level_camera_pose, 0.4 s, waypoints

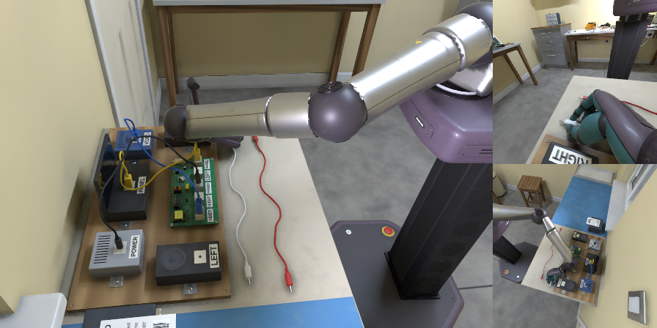R -29 643 829, -7 75 65, 99 0 11, 0, tips 16 35 124, 16 56 125, 6 43 73, -10 40 64, -21 39 58. Base. Camera 656, 2 68 74, 100 -3 0
R493661457493575565599500511000t500500500i500500500m500500500r500500500l500500500 B500500500

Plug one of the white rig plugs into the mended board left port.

R499656458491577563600505508000t500511496i501489496m500500496r500500496l501501496
